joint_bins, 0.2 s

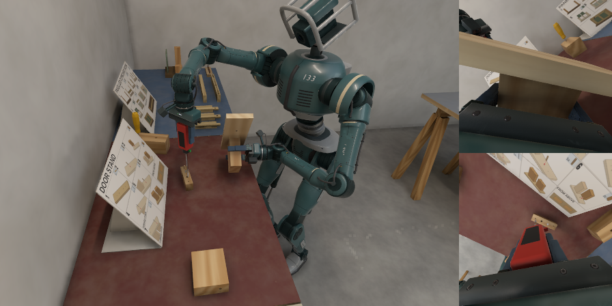R joints 109 14 -112 62 -66 85 -154, 573 -99 248, 0 -1 -100, 29 -96 1, 43. L joints 35 25 -94 114 -59 -60 39, 384 -74 115, 84 -55 1, -31 -49 -81, 100. Torso joints 387. Base. Camera 1023 692 822, -52 -63 -58, -78 62 3

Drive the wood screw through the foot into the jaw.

128 128 128 129 128 128 128 79 116 129 134 129 121 129 163 209 128 128 128 128
